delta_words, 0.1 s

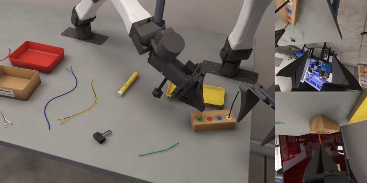R 168 593 579, 76 47 -44, 49 1 87, 2. L 266 545 458, -63 72 -29, 51 11 -85, 75. Camera 673, -1 68 74, 100 1 0

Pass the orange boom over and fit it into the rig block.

R left 1 down 5 away 1 tipaway 0 close 2 L right 0
